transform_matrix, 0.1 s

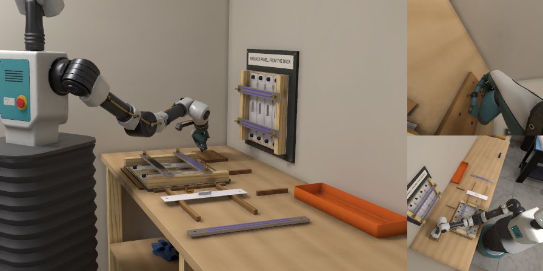R 709 -253 30, 29 -24 -93, 63 78 0, 4, tips 17 33 106, 18 60 108, 7 44 65, -10 42 58, -22 41 52. Base. Camera -1275 -1354 509, 86 48 -18, 49 -87 1
matrix: -0.719 0.632 0.290 0.709 0.586 0.775 -0.237 -0.253 -0.375 0.000 -0.927 0.030; gripper: 0.004; thumb: 0.017 0.033 0.106; index: 0.018 0.060 0.108; middle: 0.007 0.044 0.065; ring: -0.010 0.042 0.058; little: -0.022 0.041 0.052
base: 0.000 0.000 0.000

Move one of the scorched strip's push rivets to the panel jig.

matrix: -0.717 0.635 0.289 0.709 0.589 0.773 -0.238 -0.254 -0.374 0.000 -0.927 0.026; gripper: 0.001; thumb: 0.018 0.035 0.105; index: 0.018 0.056 0.107; little: -0.021 0.041 0.052
